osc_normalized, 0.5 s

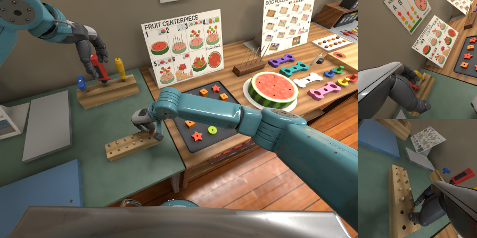R 416 135 862, 0 0 -100, 34 94 0, 11, tips 16 28 124, 15 65 125, 6 43 75. L 496 240 1102, 0 0 -100, -100 1 0, 58, tips 15 -10 125, 21 -84 125, 4 -83 125. Base. Camera 133 1 1367, 56 1 -83, 2 -100 0

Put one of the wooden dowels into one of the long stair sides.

[0.000, 0.000, 0.000, 0.000, 0.000, 0.000, 0.93, -0.006, 0.036, 0.000, 0.004, -0.032, 0.001, 0.000, 0.000, 0.000, 0.000, 0.000, 0.000, 0.000, 0.000, 0.000, -0.21, 0.000, 0.000, 0.000, 0.000, 0.000, 0.000, 0.000, 0.000, 0.000, 0.000, 0.000, 0.000]
